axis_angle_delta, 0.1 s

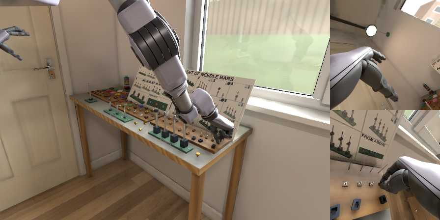R 205 -658 35, 4 -4 -100, 38 -92 6, 0, tips 14 41 124, 21 52 125, 5 44 72, -11 40 64, -27 38 58. L 289 257 393, 92 -15 -37, -34 20 -92, 96, tips 15 12 123, 26 -105 124, 5 -106 125, -16 -106 122, -40 -102 103. Base. Camera -524 -527 434, 93 13 -35, 15 -99 1

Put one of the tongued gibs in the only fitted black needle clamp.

right thumb: 0.1 0.5 -0.2; index: -0.1 -0.4 -0.2; middle: 0.0 0.0 -0.3; ring: 0.0 0.0 -0.3; little: 0.0 0.0 -0.2
left rotation: -0.11 0.98 0.15 0.1; thumb: 0.0 0.0 0.0; index: 0.0 0.0 0.0; middle: 0.0 0.0 0.0
